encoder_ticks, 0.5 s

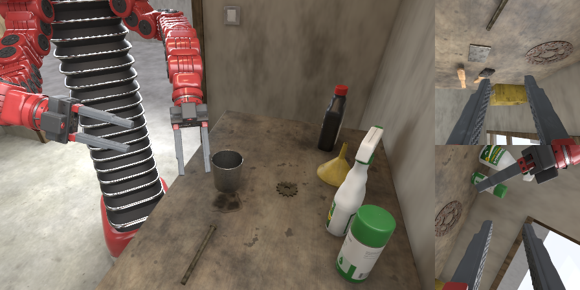R joints 25 23 -13 11 53 -24 13, 817 13 1198, 51 82 -26, -14 38 92, 38. L joints 48 30 -31 1 4 -16 -5, 864 131 1108, 71 -22 -67, 29 96 0, 43. Torso joints 759. Camera 1273 3 1462, -75 33 -57, 42 91 -2
2328,2305,1897,2176,2654,1774,2199,38,2597,2394,1697,2064,2098,1866,1993,43,759

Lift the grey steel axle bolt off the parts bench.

2322,2305,1901,2176,2658,1773,2197,38,2596,2392,1697,2065,2094,1865,1993,43,707
